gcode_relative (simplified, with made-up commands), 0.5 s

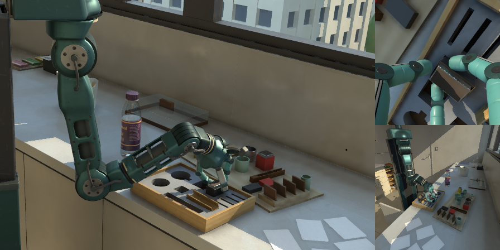R 508 21 930, 39 18 -90, -82 -38 -43, 29, tips 0 -17 149, 22 13 151, -23 13 151. Base. Camera -145 -1353 1663, 34 87 -35, 94 -34 7

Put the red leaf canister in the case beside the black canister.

G91 G1 X0.2 Y0.0 Z-0.4 A0.0 B0.0 C0.0 S44.8
M100 (thumb) 0.0 0.9 0.7
M100 (index) 5.1 3.8 1.1
M100 (middle) -5.5 3.5 1.5
